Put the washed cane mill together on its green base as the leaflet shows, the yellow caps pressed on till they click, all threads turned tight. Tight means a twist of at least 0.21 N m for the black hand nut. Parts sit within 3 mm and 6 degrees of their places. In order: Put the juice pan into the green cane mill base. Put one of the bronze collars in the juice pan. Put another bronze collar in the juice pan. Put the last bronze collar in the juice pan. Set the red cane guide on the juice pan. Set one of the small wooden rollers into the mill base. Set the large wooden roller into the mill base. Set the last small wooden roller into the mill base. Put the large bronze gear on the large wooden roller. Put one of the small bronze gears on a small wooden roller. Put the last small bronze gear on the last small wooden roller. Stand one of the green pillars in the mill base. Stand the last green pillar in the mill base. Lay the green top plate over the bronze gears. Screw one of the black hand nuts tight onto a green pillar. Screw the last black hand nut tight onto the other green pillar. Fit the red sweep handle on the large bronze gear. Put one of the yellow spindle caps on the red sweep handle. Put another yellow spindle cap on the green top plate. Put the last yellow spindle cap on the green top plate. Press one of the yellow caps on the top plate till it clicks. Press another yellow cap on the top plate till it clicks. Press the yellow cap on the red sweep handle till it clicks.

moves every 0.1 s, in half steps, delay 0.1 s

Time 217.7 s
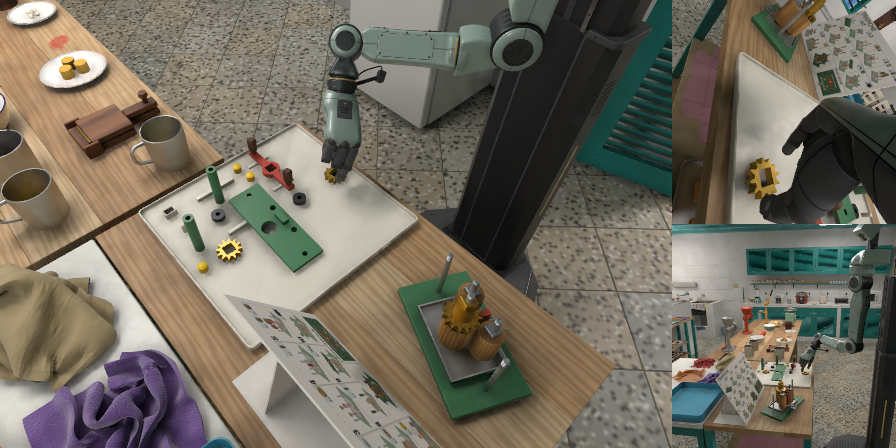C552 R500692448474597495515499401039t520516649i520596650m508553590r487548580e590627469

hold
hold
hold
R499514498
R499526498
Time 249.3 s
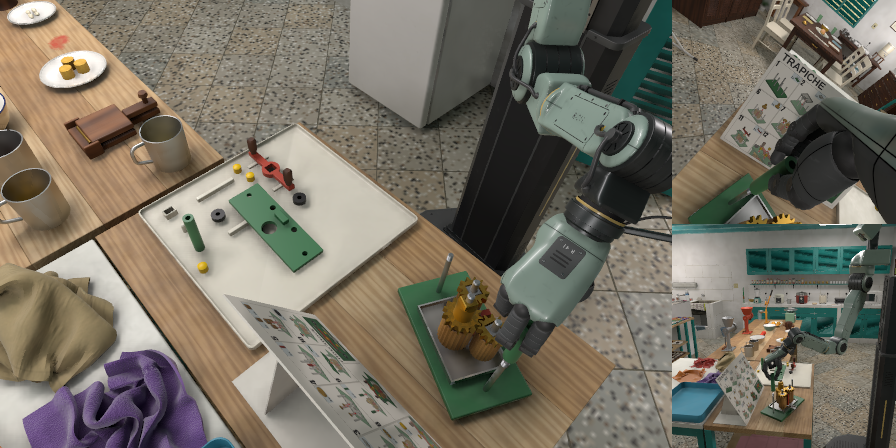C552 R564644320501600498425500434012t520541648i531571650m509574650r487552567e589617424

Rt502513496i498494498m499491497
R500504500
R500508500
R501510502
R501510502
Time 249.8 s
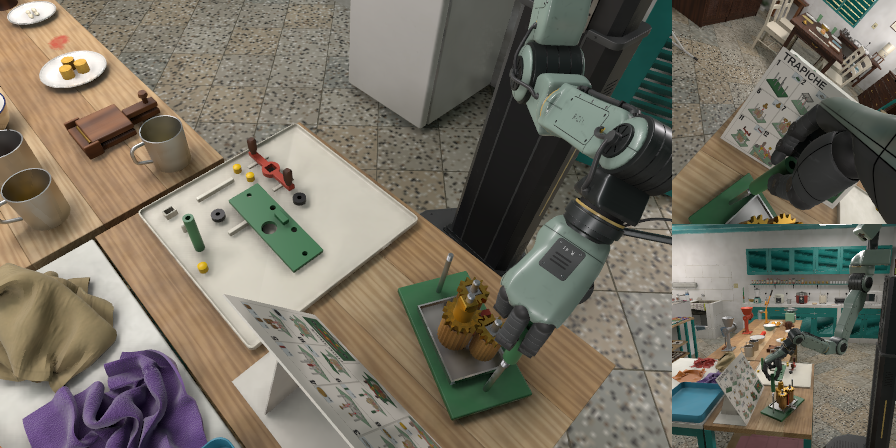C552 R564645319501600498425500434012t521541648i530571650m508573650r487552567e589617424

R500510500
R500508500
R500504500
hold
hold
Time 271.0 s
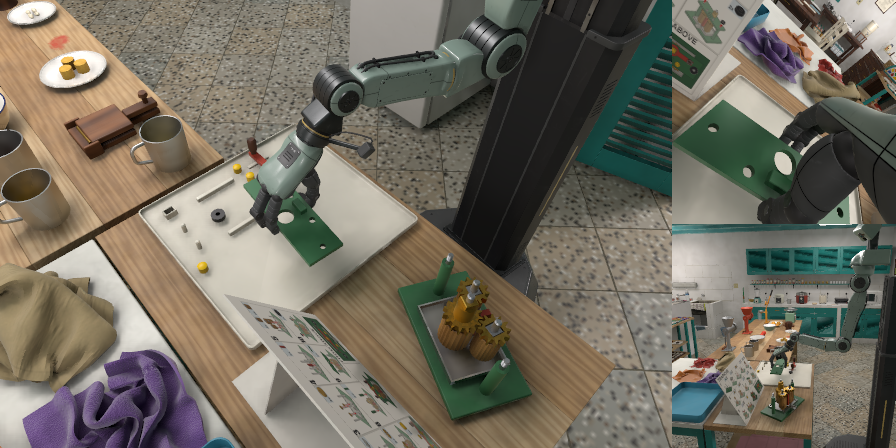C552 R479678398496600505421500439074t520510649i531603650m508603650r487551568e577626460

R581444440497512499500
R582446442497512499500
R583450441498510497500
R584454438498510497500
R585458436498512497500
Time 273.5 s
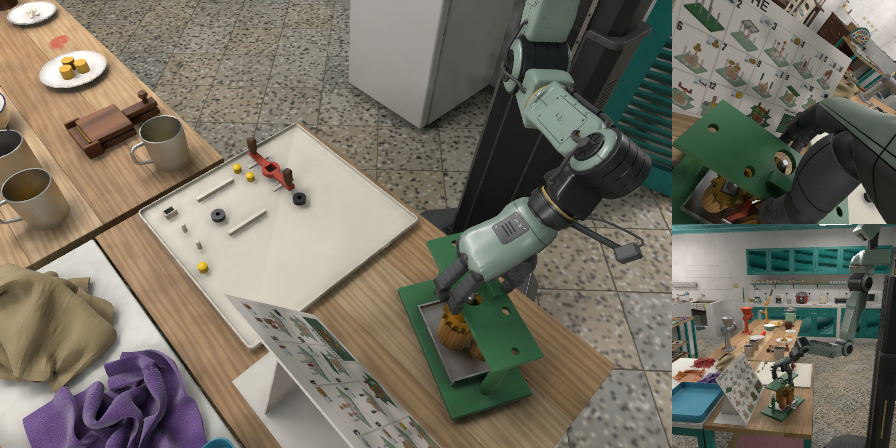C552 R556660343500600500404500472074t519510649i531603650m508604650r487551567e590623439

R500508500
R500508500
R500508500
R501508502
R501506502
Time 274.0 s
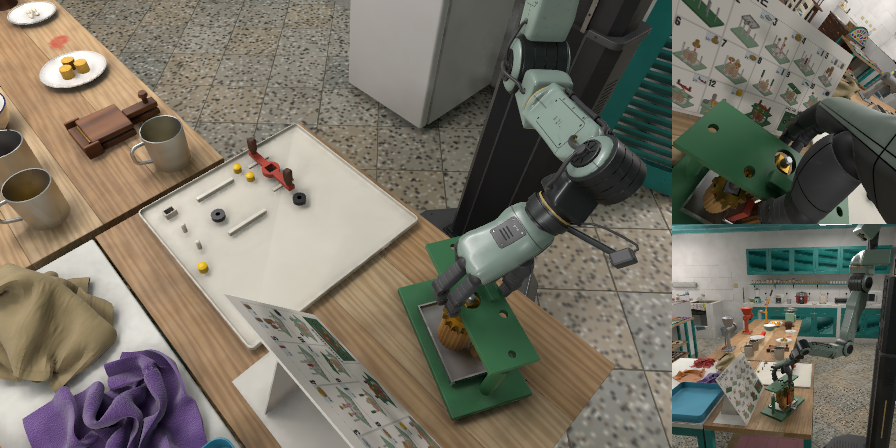C552 R556663343500600500404499473074t519510649i531603650m508604650r487551567e591623440

R501506502
R498508501
R498508501
R501510502
R500492500t503534495
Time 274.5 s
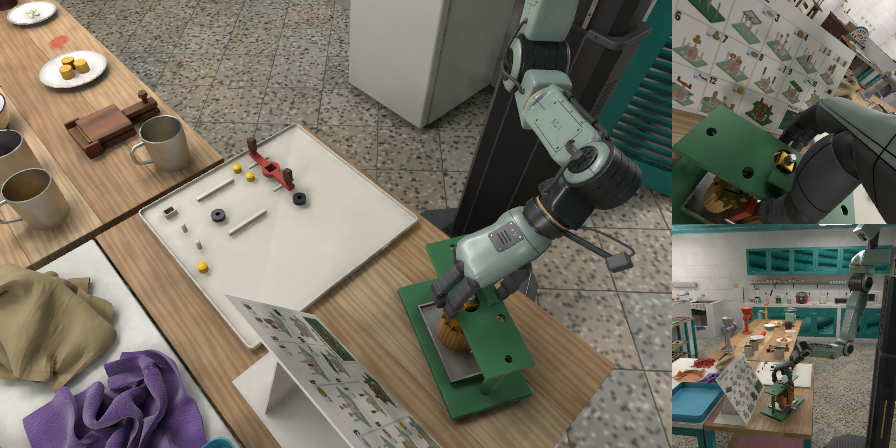C552 R556665343499600500404499473074t519510649i531603650m508603650r487551567e591623440

hold
R500490500
hold
hold
hold
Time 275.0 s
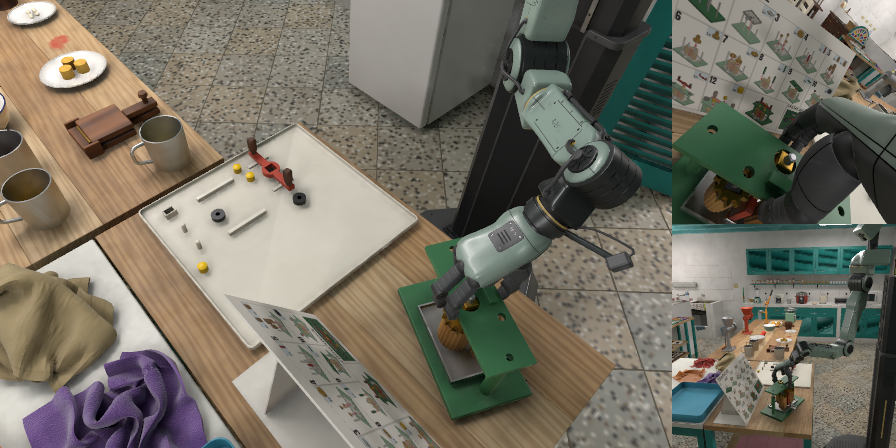C552 R556665343500600500404499473074t519510649i531603650m508604650r487551567e591623440

R500492500
R501486502
hold
hold
Rt504534495m499483497
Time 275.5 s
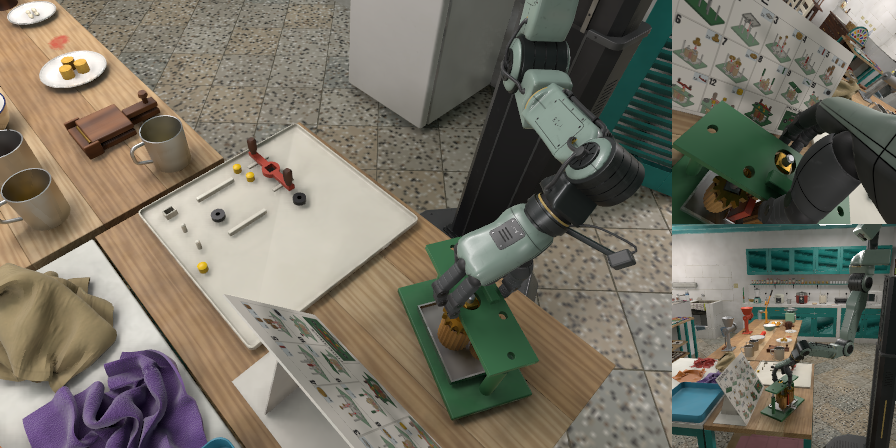C552 R556663343500600500404499473074t519510649i531603650m508604650r487551567e591623440

hold
hold
R498498501
R498500501497500499500
hold
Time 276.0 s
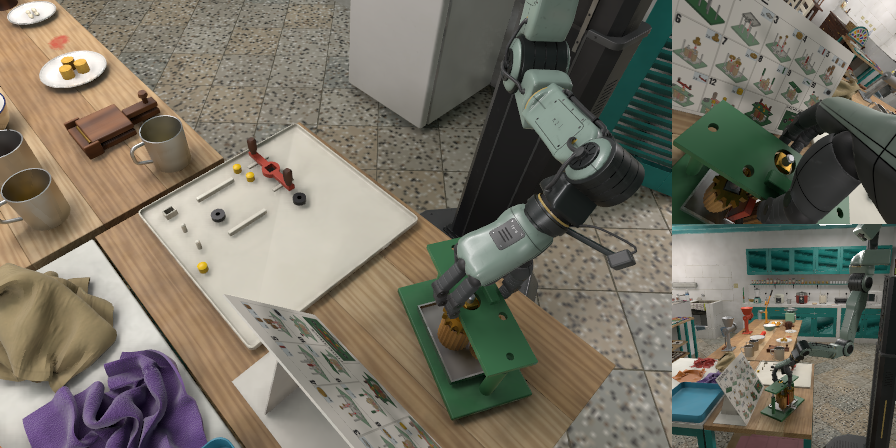C552 R556664343500600500404499473074t520510649i531603650m508603650r487551567e591623440

R500500500
hold
R504498502
R502498503
R498500504
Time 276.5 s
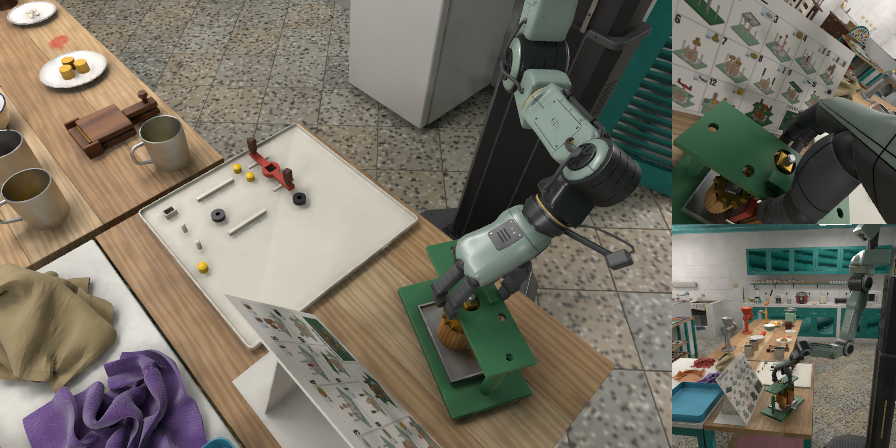C552 R556664343500600498404499473074t520510649i531603650m508603650r487551567e591623441

hold
R499498498
R501500497
R499502498
R500506500
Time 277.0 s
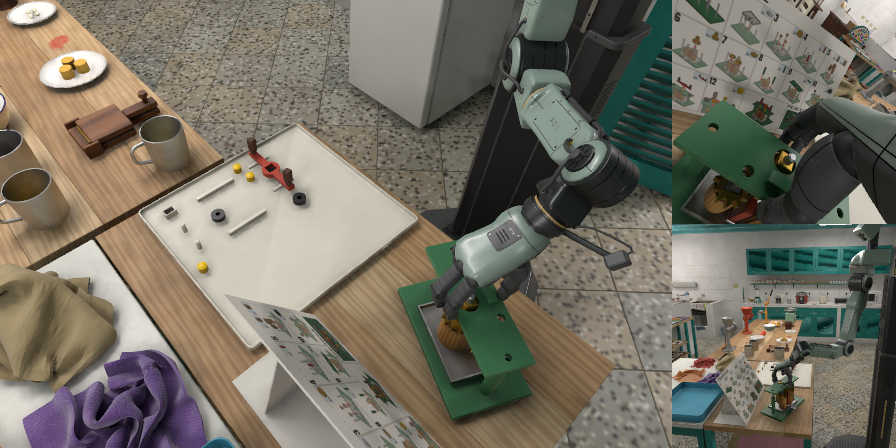C552 R556665343500600498404499473074t520510649i531603650m508603650r487551567e591623441

R501506502t501534495m500484497
R501506502
R501506502
hold
hold
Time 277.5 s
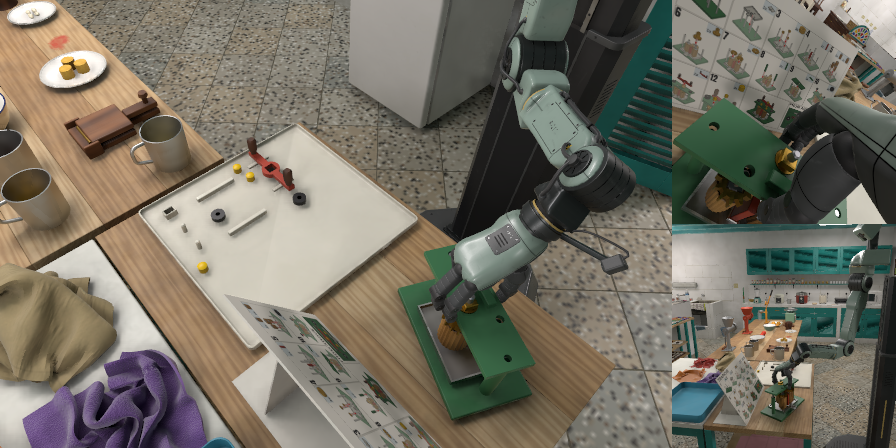C552 R556667343500600498404499473074t520510649i531603650m508603650r487551567e591623441

R500498500
hold
hold
R500500500
R500504500
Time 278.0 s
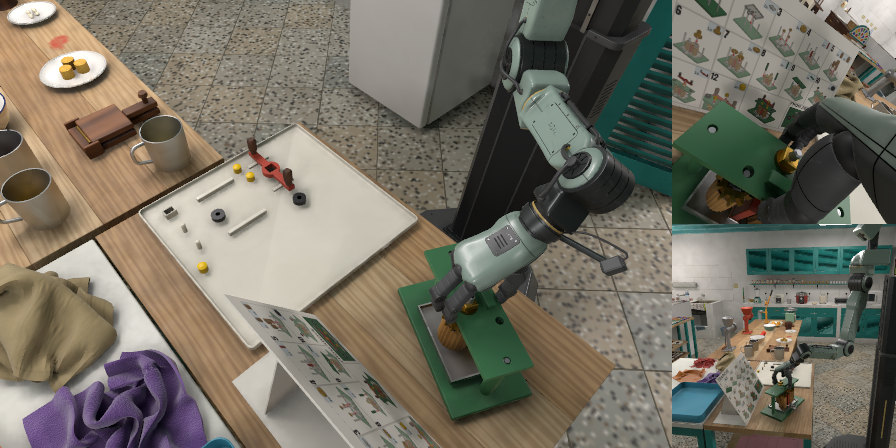C552 R556668343500600498404499473074t520510649i531603650m508603650r487551567e591623441

R501506502
R501506502
R500508500
R498508501
R498506501
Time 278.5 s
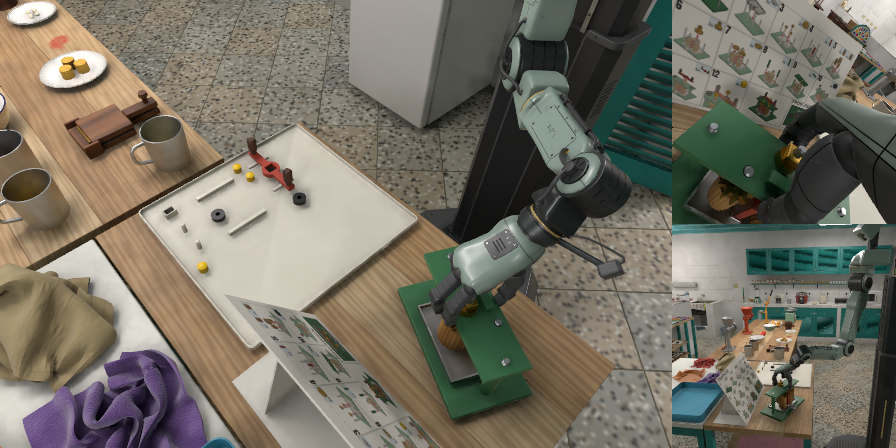C552 R556671343500600499404499473074t520510649i531603650m508603650r487551567e591623442

R501506502
hold
hold
R500502500t502526497i499486499m500488498
Rt500509500i499495500m500496500
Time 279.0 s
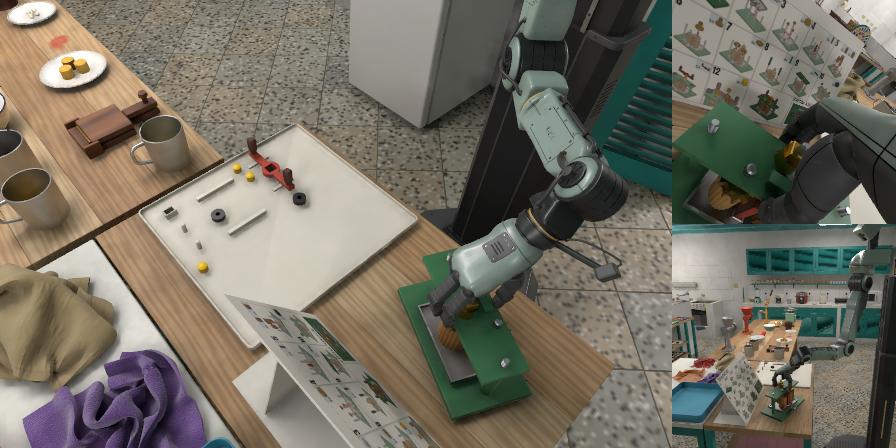C552 R556672343500600498404499473074t519510649i531603650m508603650r487551567e591623442

Rt500499500i500501500m500500501
Rm500501500
Ri500501500
Rt500501500i500501500m500501500
Rt500498500i500503500m500503500
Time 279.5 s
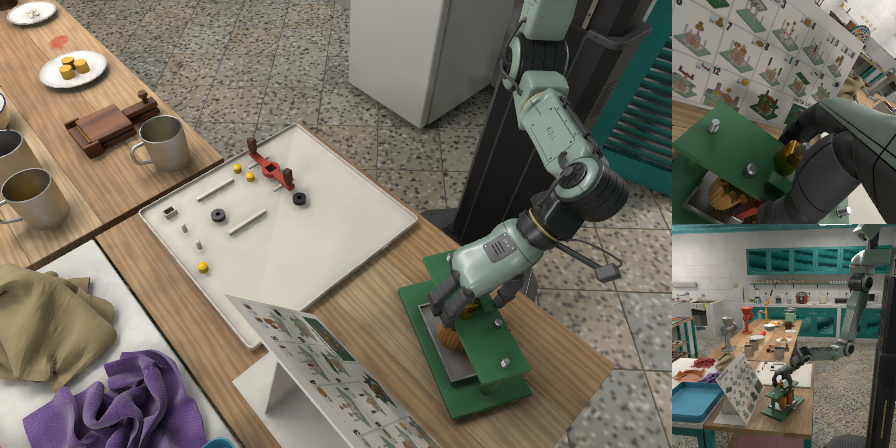C552 R556672343499600498404499473078t519507649i531605650m509605650r487551567e591623442

Rt500493500i500507500m500507500r500499504
Rt500491500i500508500m500510500r500497507
Rt500495500i500504500m500506500r500497508
R500494500t500499500m499500500r500499507
R500474500i500498500r500500505
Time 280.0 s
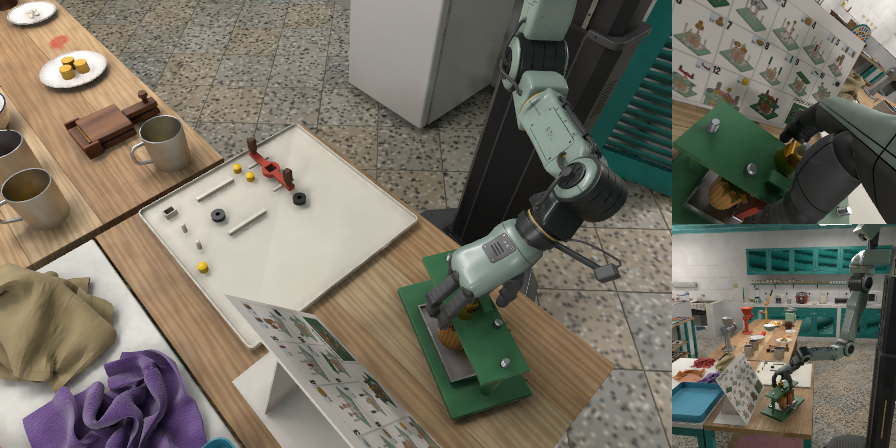C552 R556673343500600498404499473094t519500649i531612650m509614650r487549574e591623442

R494454506500498500500i500499500m500499500r500500504
R470454534500490500500t500504500i500496500m500497500
R441468567502478499500t500507500i500493500m500493500
R421482587502472499500t500510500i500490500m500490500
R415490593500470500500t500511500i500489500m500489500
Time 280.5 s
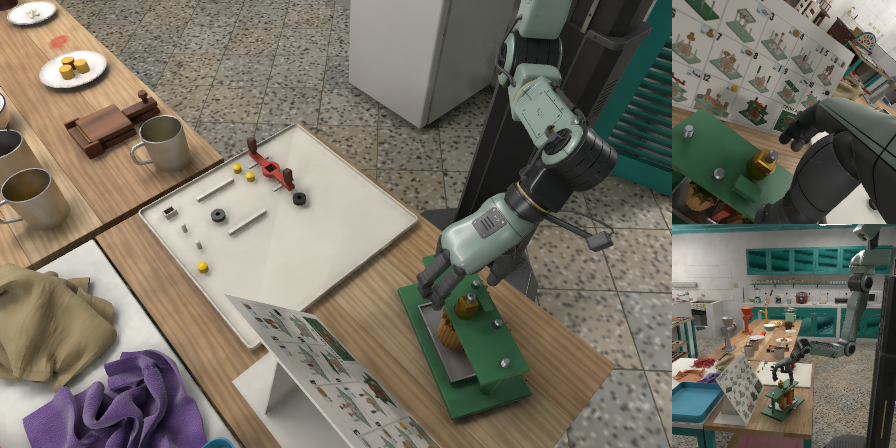C552 R549663350500600499406500465086t519504649i531608650m508609650r487548579e589625449

R421494587501472502500t500511500i500489500m500489500
R427498578501474502500t500510500i500489500m500489500
R433502572501476502500t500509500i500489500m500489500
R436506570501478502500t500509500i500495500m500495500
R436506570501478502500t500507500i500495500m500495500
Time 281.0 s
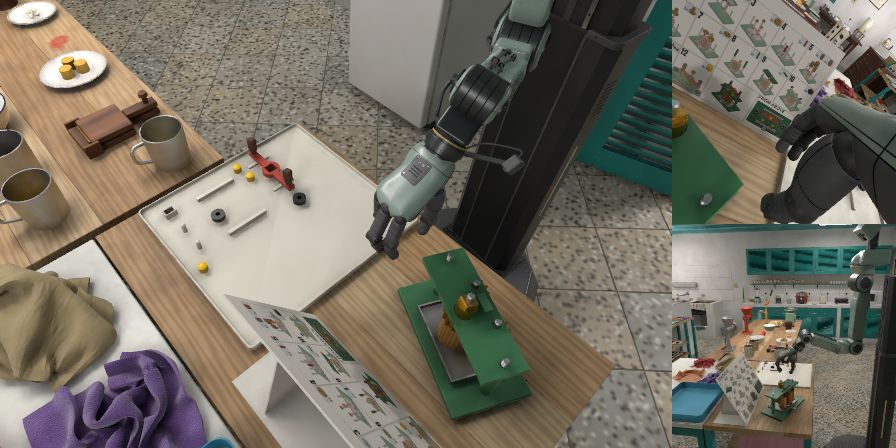C552 R528662373501600499419500442053t519519649i531591650m508592650r487548579e592627467

R436510570501478502500t500503500m500496500
R438516569501476502500i500498500m500499500
R438520569501476502500i500499500m500499500
R434524571501478502500t500503500i500498500m500498500
R434528571501478502500t501510498i499495499m500494499r500500498
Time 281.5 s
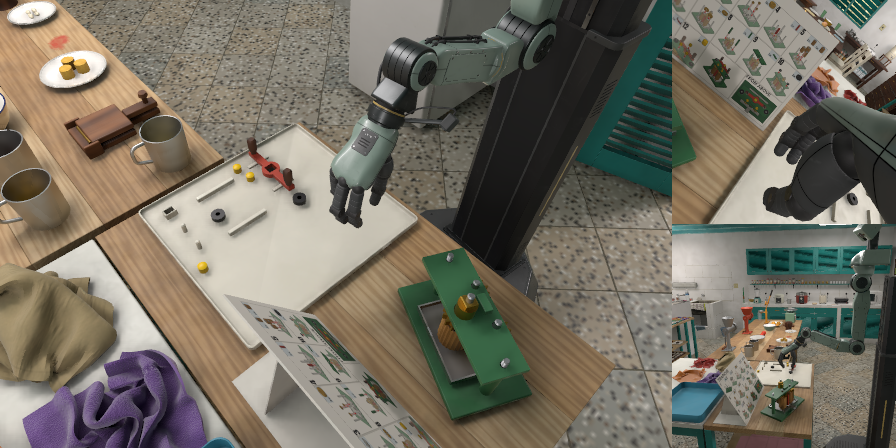C552 R511665393501600499434500425043t519525649i531586650m508587650r487548579e594627469

R432534575501474502500t500501500i499500500m500499500r500500501
R427540578503472501500i500501500r500500501
R423542583503472501500
R421544585501472502500
R430554576501476502500
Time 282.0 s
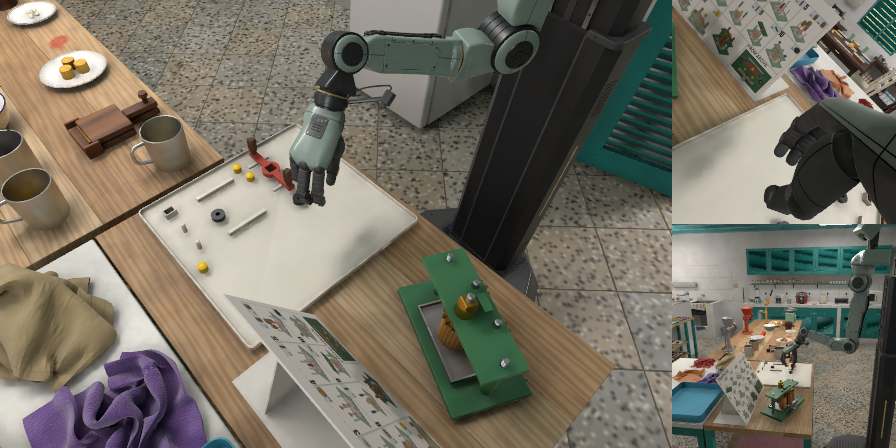C552 R491675414501600500454500411039t519527649i531585650m508585650r487548580e583627466

R443564563503480501500
R466562539503486501500
R487550516
R499530503
R502512499
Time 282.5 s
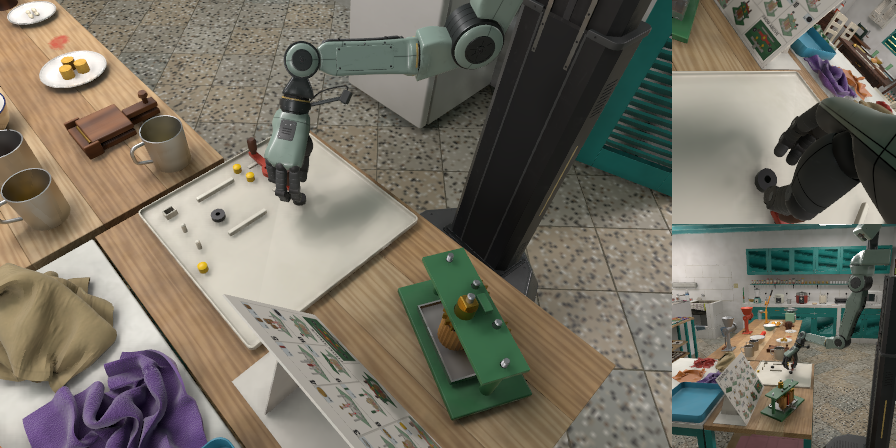C552 R478691428501600500469500405040t519527649i531585650m508585650r487548580e567624466

R502502499
hold
hold
R502508499
R502520499
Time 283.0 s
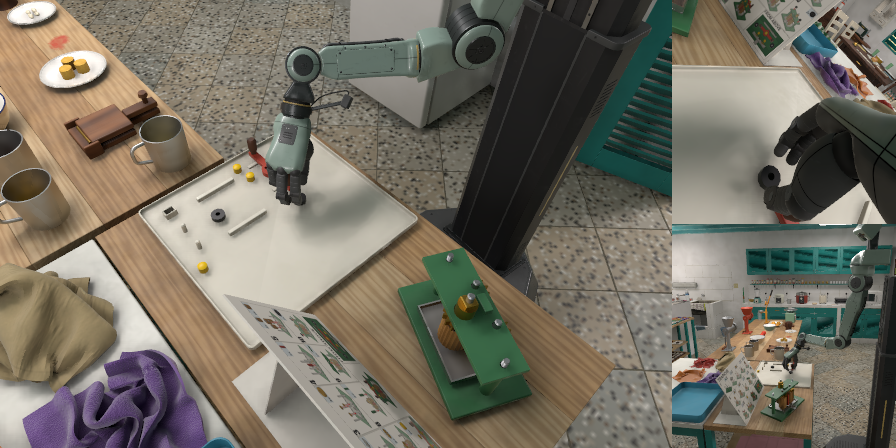C552 R478692428500600500469500405040t519527649i531585650m508585650r487548580e568624466

R502526499
R500524500t500502500i500499500m500499500
R500518500t500505500i500496500m500496500
R500512500t500506500i500495500m500495500
R500506500t500505500i500495500m500495500
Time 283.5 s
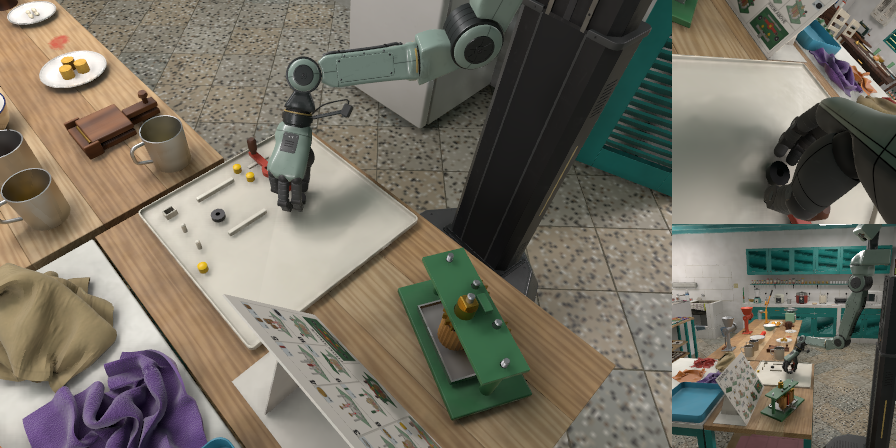C552 R479698428500600500469500405037t519528649i531584650m508584650r487548580e567624466

R500504500t500505500i500495500m500495500
Rt500505500i500495500m500495500
Rt500504499i500498499m500498499r500500499
Rt501510497i499496498m500497498r500500497
Rt501517495i499493498m500494497r500500496
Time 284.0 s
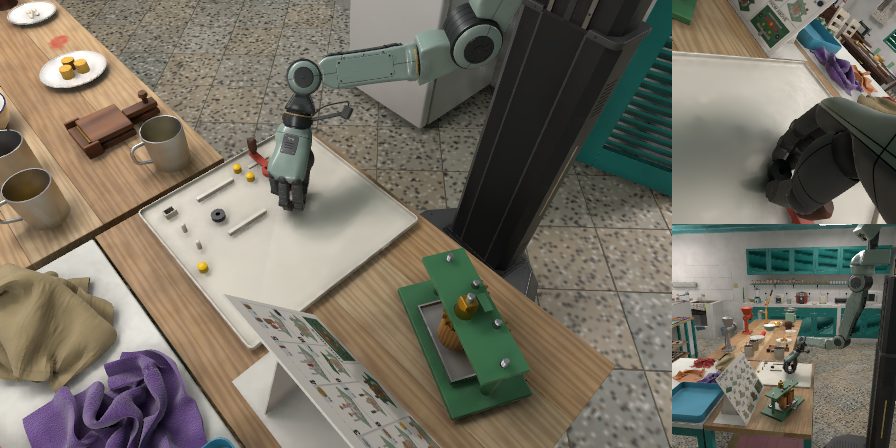C552 R479699428500600500469500405025t520533649i531578650m508578650r487548580e567624466

Ri499492498
Rm500493498r500500496
R503478498t501510498i499493499m500495499
R508450490r500500497
R528436463t501511497i499493498r500501497
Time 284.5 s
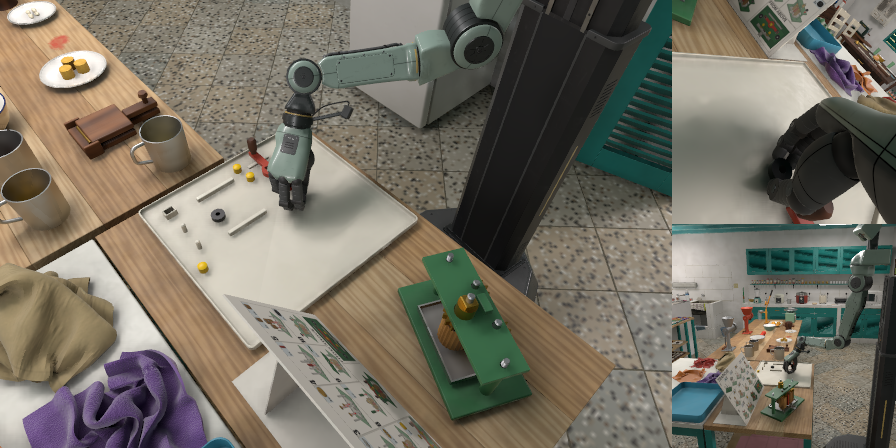C552 R479697428500600500469500405023t520536648i531578650m508577649r487548574e567624466

R556438428t501513497m500495498r500501497
R573440407t502515496i499492498m500494498r500501497
R579440401t502516495m499493497r500501497
R577442402
R574442404i498491497r500501498
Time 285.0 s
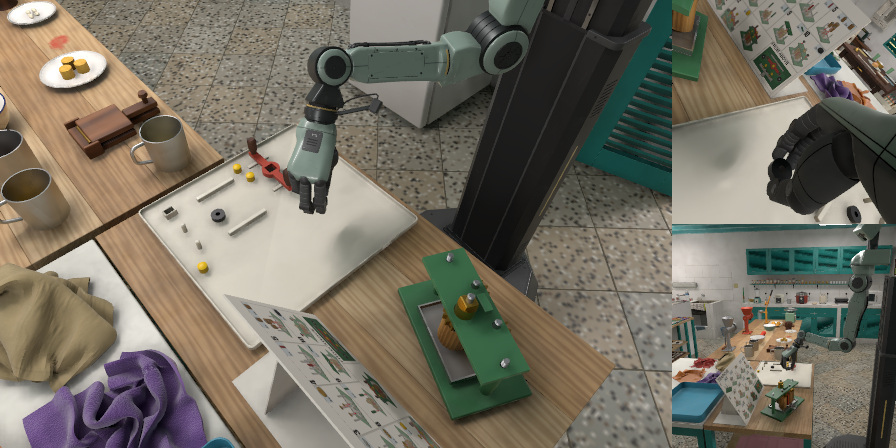C552 R494680409500600501469501405023t520536648i531578650m508577649r487550570e580626465

R575444403r500502498
R576448400497502499500
R578452399
R579454398
R578460397
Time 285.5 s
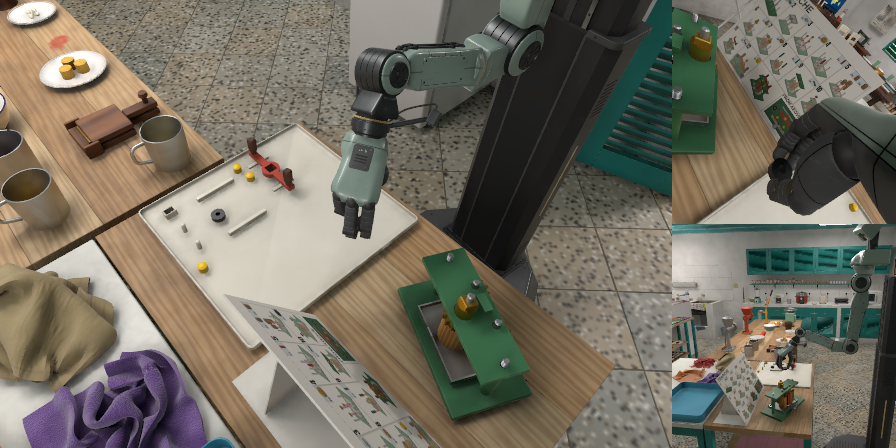C552 R515666382499600501467501405022t520536648i530578650m507577649r487552567e586627464

R578464397
R581470397
R582474394
R582478394
R582482394499500498500
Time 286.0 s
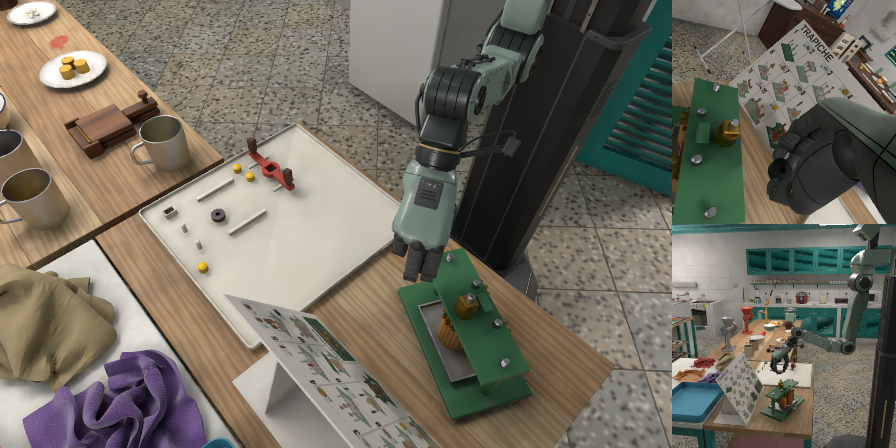C552 R537656353499600501467500405022t520536648i530578650m507577649r487552567e584626454

R583484393
R583484396
R573502407
R558530424
R535546455
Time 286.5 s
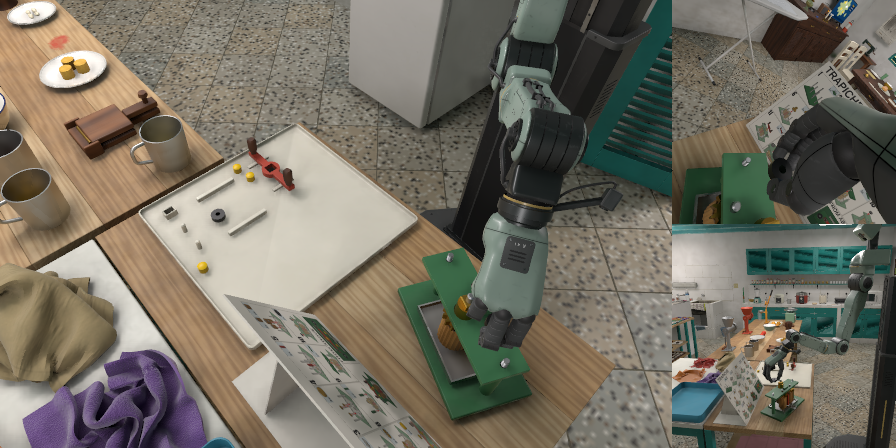C552 R559653325500600501467501406022t520536648i530578650m507577649r487552567e584621435

R512548485
R498536501
R495516503
Rt500512497i499492498m501496499
Rt500510498i500493498m501497499
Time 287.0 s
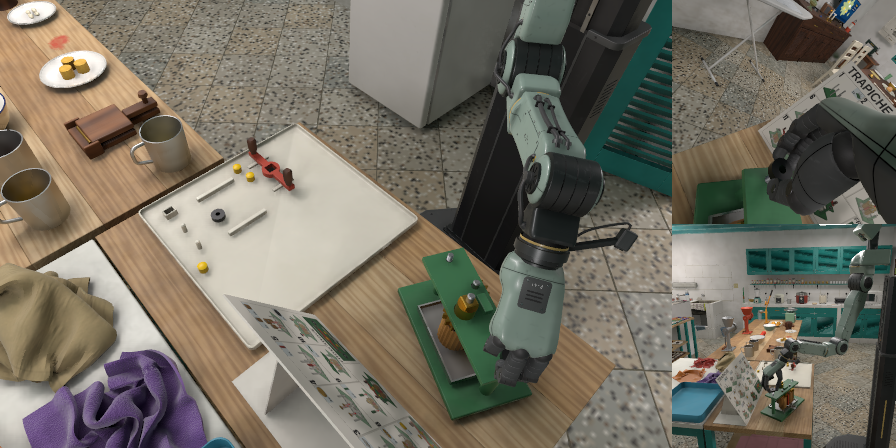C552 R564662319500600500467500405022t520536648i530578650m507577649r487552567e585620432

hold
R499502503
R499506503
R499508503
R499508503
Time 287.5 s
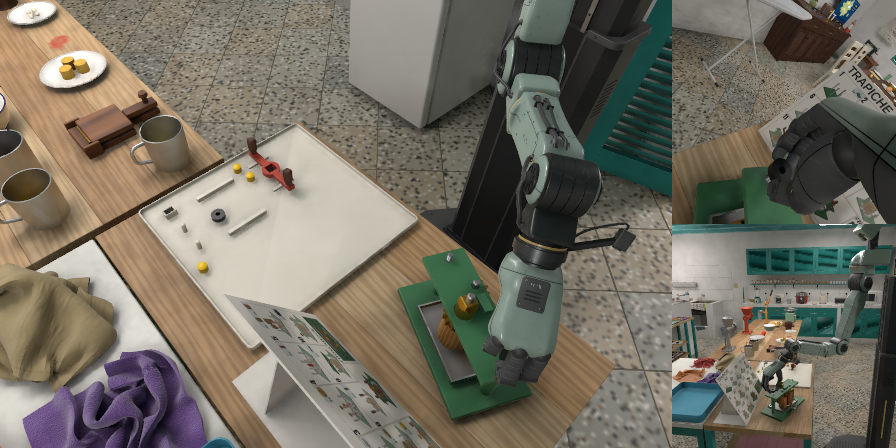C552 R564663319500600500467500405023t519535649i531577650m508577649r487552567e586620433

R501510502
R500510500
R500508500
R500508500
R500510500
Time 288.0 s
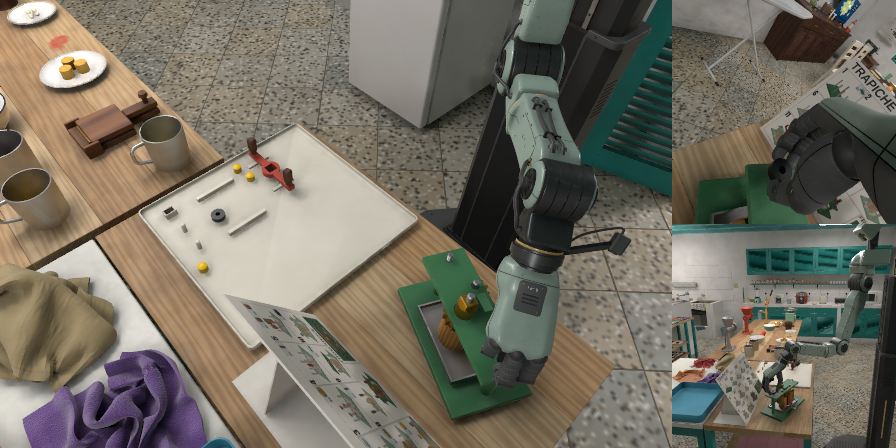C552 R564666320500600500467500405023t519535649i531577650m508577649r487552567e586620433

R500510500
Rt502511497
Rt503513497m499496499
R500504500t503514496i498493498m499495498
Rt503516496i498492498m499494498
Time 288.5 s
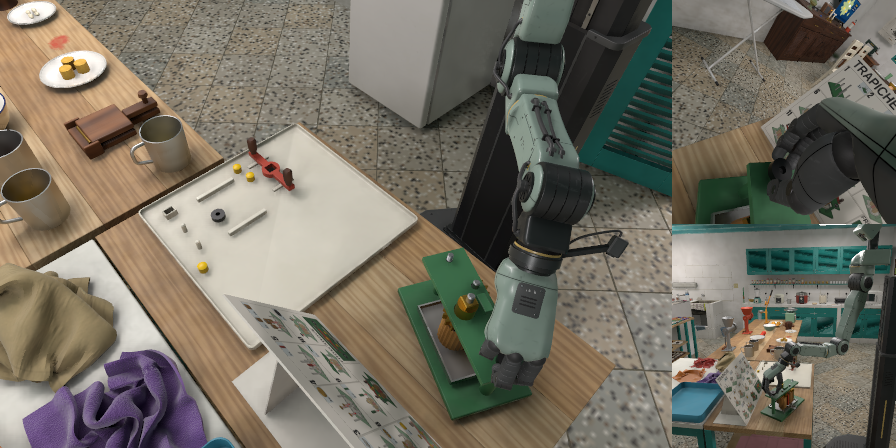C552 R564667320500600500467500405023t519535648i531577649m508577649r487552567e586621433

Rt503515496
R499504498t501506498i500496499m500498499
R498502494t500499500i501500500m500501500
R497502492
R496502491t500501500i500502500m500502500
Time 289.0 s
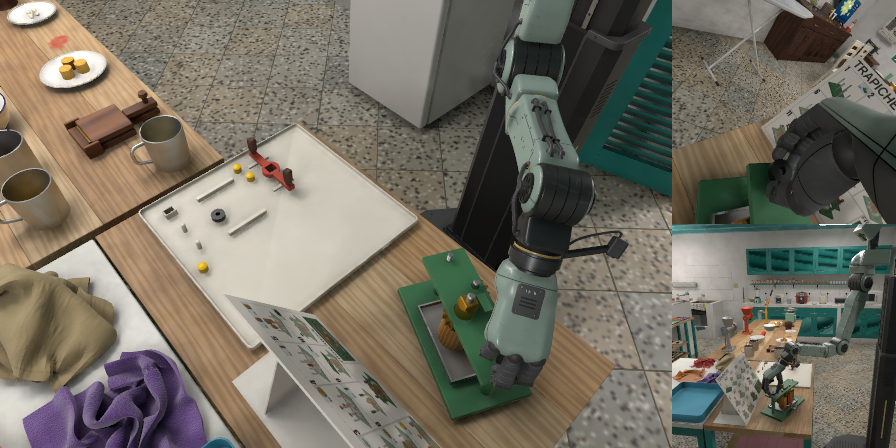C552 R564667319500600500467500405025t519533649i531577649m507577649r487552567e586620433

R496502491t500501500m500502500
R498500489t501501499i500503500m500503500
R500500481t501498499i500506500m500506500r500499502
R504500469t501496499i500509500m500508501r500498506
R507500467t502499499i500507500
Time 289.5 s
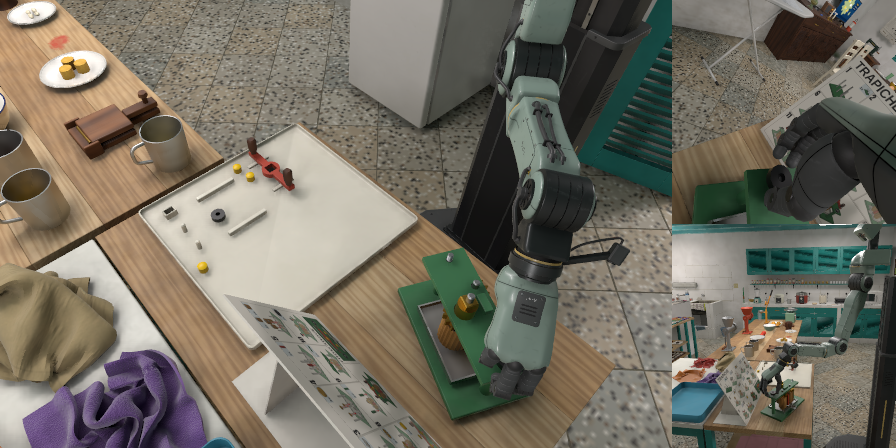C552 R563667316500600501467501405041t517523649i531582649m507582649r487551568e585619431

R509500473t503504499r500499506
R506500477t503509499m501502500r500499506
R500498478t502512499i499500500r500499506
R494498480t500513499
R489498483t498513499r500499502
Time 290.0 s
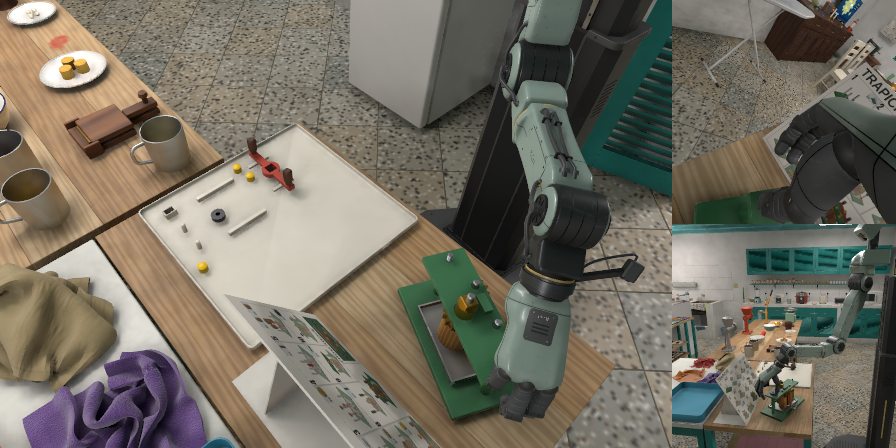C552 R565668310500600501467501405049t523519649i531588650m508588650r487549578e585617425

R484498486t496511499
R480500491t494507499
R477502498t493503499
R476502504t492499500
R477500508t492495501
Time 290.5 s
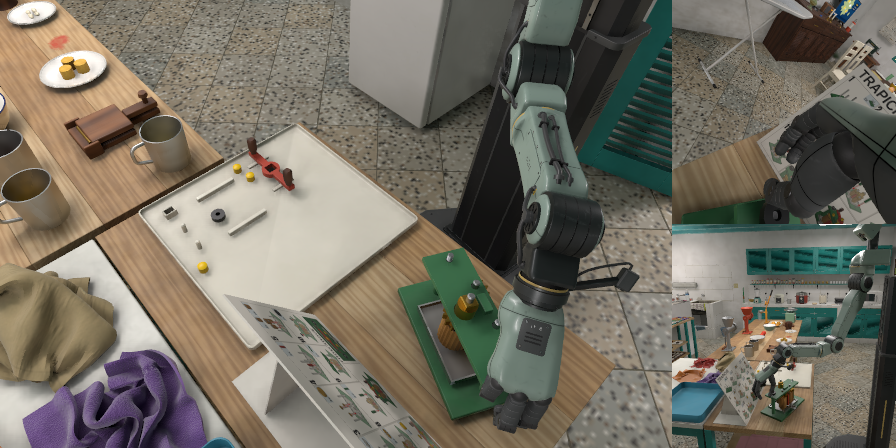C552 R562667307500600500467500406034t523534647i530588649m508588650r487548579e584615422

R480502513t492492501
R484504515t494489502
R487504520t496487502
R493502522t499486502
R500504522t501487501
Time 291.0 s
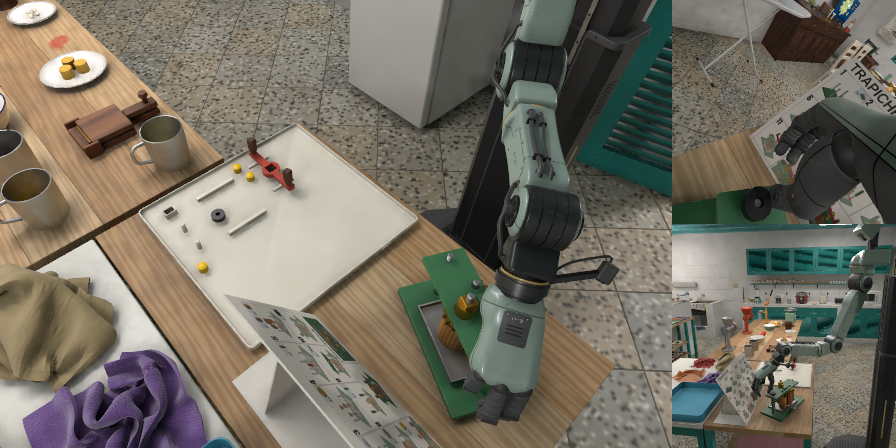C552 R557667310500600500467500406039t514530648i530588649m508588650r487548579e582616424

R506502517t503489501
R510502515t505492501
R515500512t506496501
R517502508t507500501
R519500504t507502500
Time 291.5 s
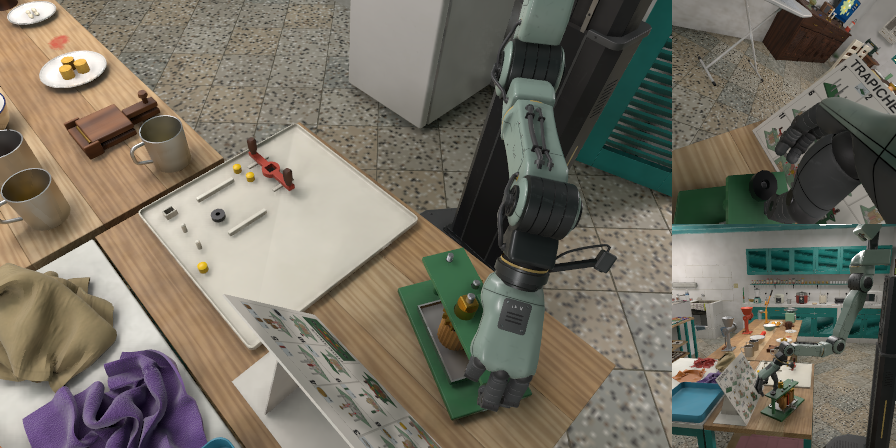C552 R559668314500600500468500405051t515517649i530588649m508588650r487548579e583618428

R521500499t508504500
R522500493t507506500
R521498489t507509500
R516498485t506511499
R511498481t504512499
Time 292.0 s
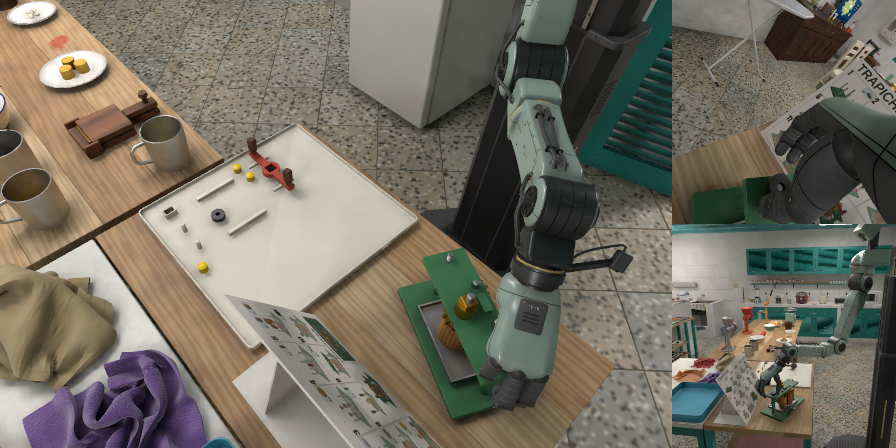C552 R564668314500600500468500405052t521516649i530588649m508588650r487548579e585618428

R506498480t501512499
R499498479t499511499
R494498483t497510499
R490498485t496508499
R485498488t494505499
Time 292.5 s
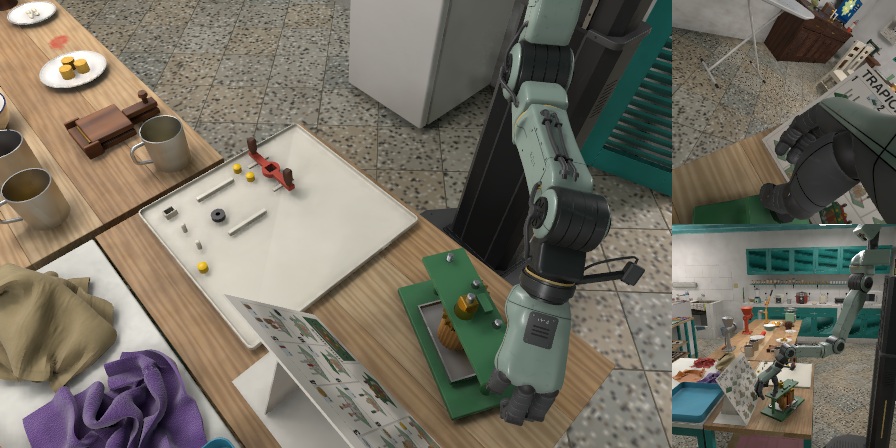C552 R565668309500600500467500405041t525528649i530588649m508588650r487548579e585617424

R480498491t494502499
R477500498t492499499
R477502501t492496500
R476502506t492493501
R477502512t493490501
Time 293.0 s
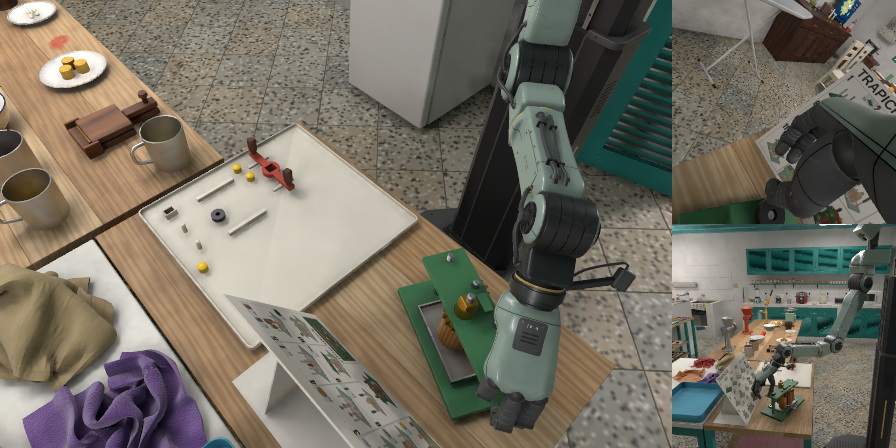C552 R561667307500600500467500406034t521535647i530588649m508588650r487548579e583615422

R483502518t494488501
R489502519t496487502
R494504520t498486502
R499504520t501487502
R505504518t504489501
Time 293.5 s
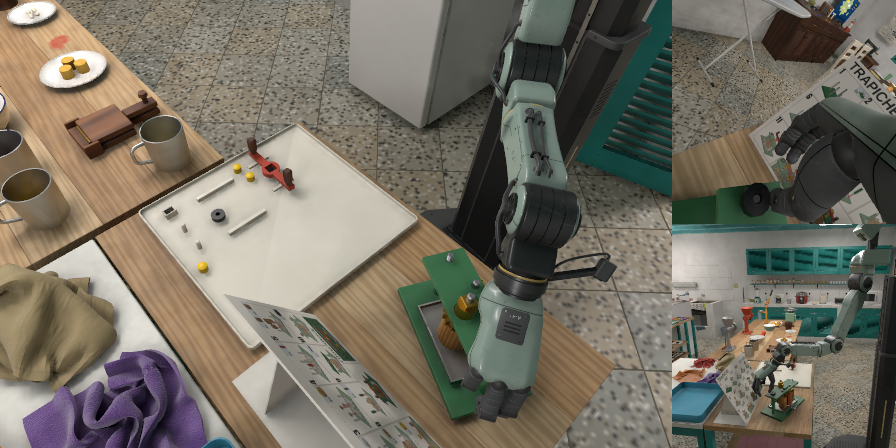C552 R557667311500600500467500405043t513526648i530588649m508588650r487548579e582616424

R510502515t505493501
R515500512t507496501
R517500508t507500500
R518500502t507503500
R521500499t507505500
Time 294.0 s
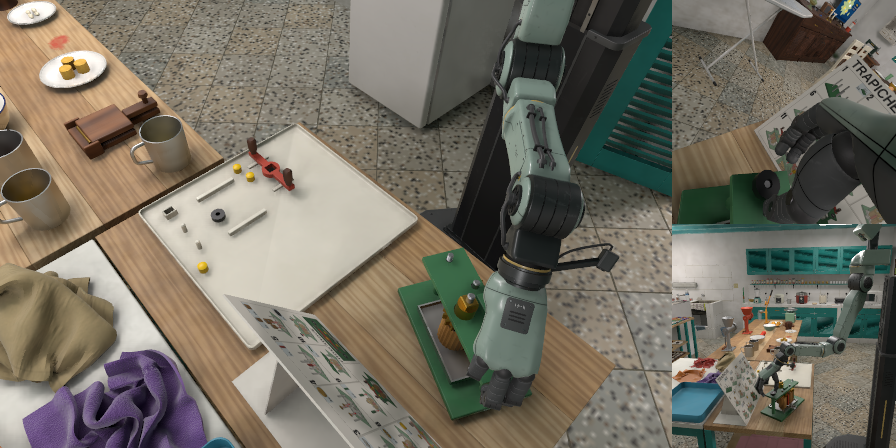C552 R560668315500600500468500405053t516516649i530588649m508588650r487548579e583618428

R520498494t507507500
R520498490t507510500
R516498485t505511500
R511498481t503513499
R503498479t501512499
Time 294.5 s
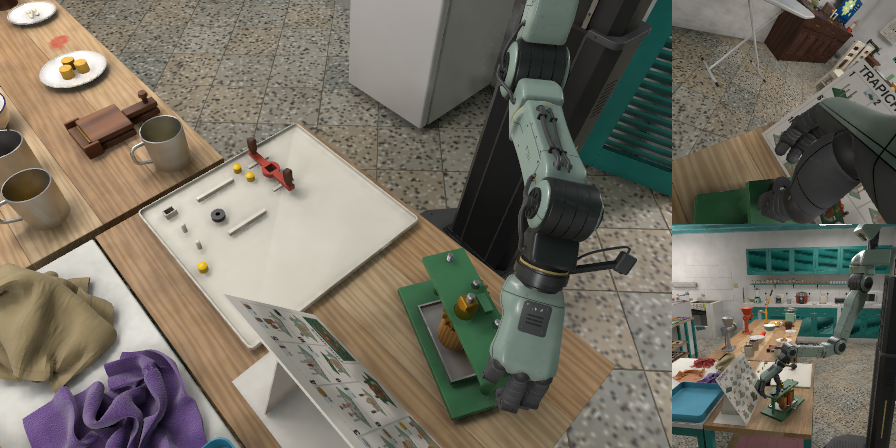C552 R565668313500600500468500405050t523519650i530588649m508588650r487548579e585618428

R499498479t499512498
R494498483
R490498485t496507499
R484498486t494504499
R480498491t493502500
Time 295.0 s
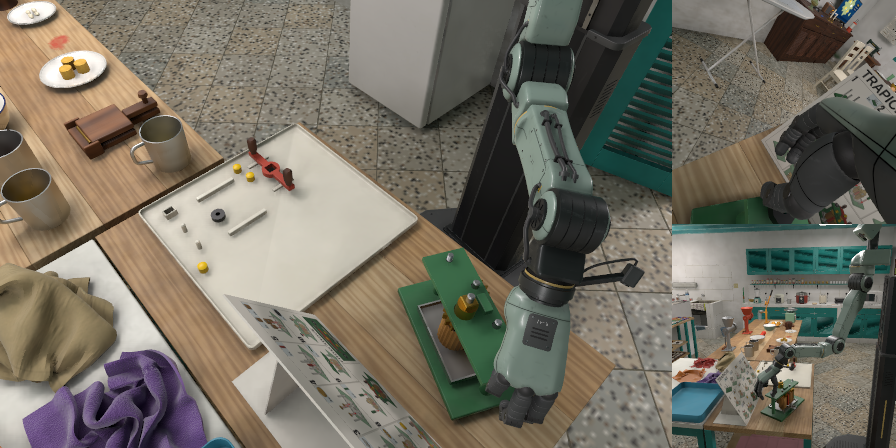C552 R565668309500600500467500405039t525530648i530588649m508588650r487548579e585616424

R479500497t493499500
R475502502t492496500
R477502508t494493501
R480502513t494491501
R484502515t495488501
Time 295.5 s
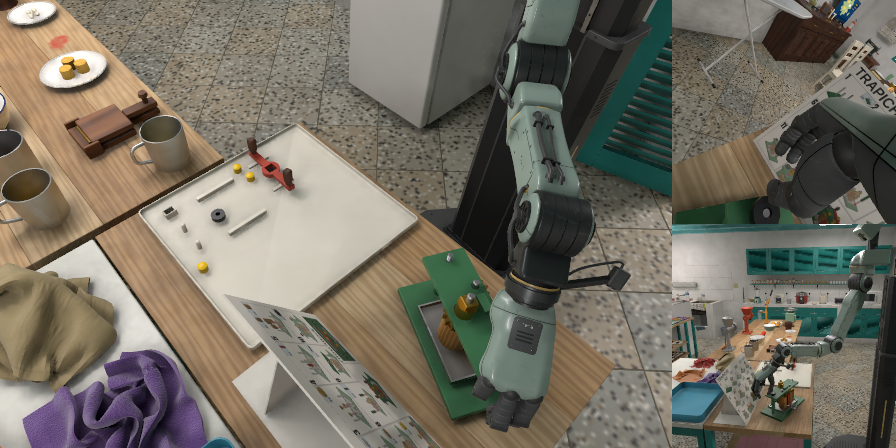C552 R559667308500600500467500406034t519535647i530588649m508588650r487548579e583615422

R486504519t496486502
R491504520t498485502
R499504520t501486502
R503504515t503488501
R503502508t505492501
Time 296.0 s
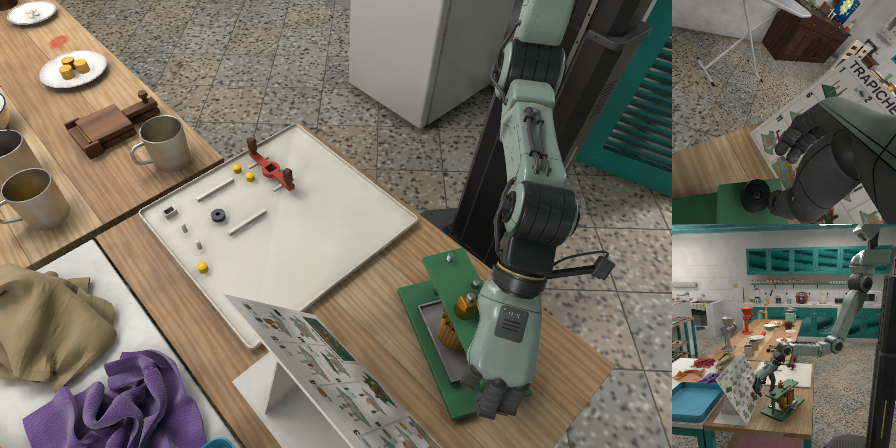C552 R557667312500600500467500405046t513522649i530588649m508588650r487548579e582617425

Rt506495500
Rt507498500
Rt507500500
Rt508502501
R508500505t508503501
